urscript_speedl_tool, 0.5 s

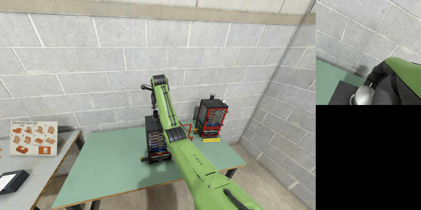R -28 349 627, -8 100 -1, -2 1 100, 42, tips 15 18 124, 23 74 125, 6 75 125, -10 37 59. Base. Head -26 29. Camera 1625, 0 48 88, 100 0 0

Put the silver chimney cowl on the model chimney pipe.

speedl(in_tool([-0.018, 0.076, 0.050, 0.00, 0.00, 0.02]), a=5)
rq_move(182)
set_thumb([0.000, 0.000, 0.000])
set_index([0.000, 0.000, 0.000])
set_middle([0.000, 0.000, 0.000])
set_ring([0.000, 0.000, 0.000])
set_base([0.000, 0.000, 0.000])
set_head([0.00, 0.00])
